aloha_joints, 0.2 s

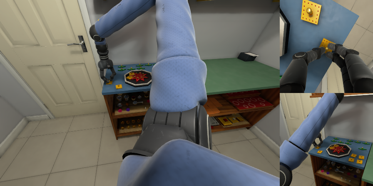R joints -24 130 3 105 -54 28 69, 652 -632 811, 1 1 -100, 58 82 1, 3, tips 0 -15 176, 15 13 178, -15 9 177. Torso joints 445. Base. Head -64 39. Camera 91 -83 1271, 34 -69 -63, -90 -44 0
[-0.426, 2.264, 0.055, 1.833, -0.946, 0.481, 1.210, 0.02, 0.000, -0.015, 0.176, 0.015, 0.013, 0.178, -0.015, 0.009, 0.177, 0.445, 0.000, 0.000, 0.000, -1.112, 0.680]

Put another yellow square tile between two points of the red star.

[-0.407, 2.268, 0.052, 1.833, -0.956, 0.493, 1.206, 0.00, 0.000, -0.012, 0.175, 0.015, 0.010, 0.178, -0.015, 0.009, 0.177, 0.444, 0.000, 0.000, 0.000, -1.111, 0.680]
